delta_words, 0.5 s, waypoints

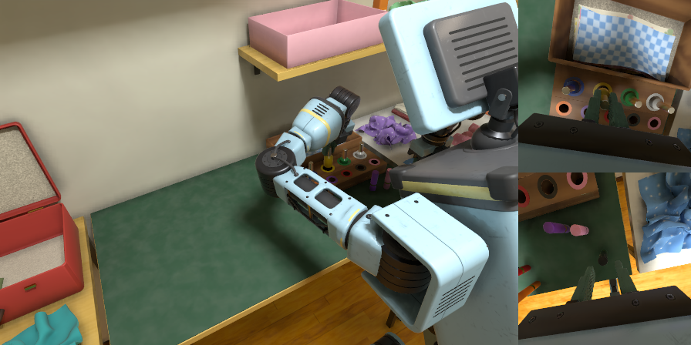R 438 654 779, -4 100 8, 90 0 44, 36. L 185 649 904, -11 96 24, 90 -1 45, 15. Base. Camera 762, -4 63 78, 100 7 0

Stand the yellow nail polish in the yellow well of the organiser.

R right 0 open 1 L down 7 cw 1 close 7 B500500500
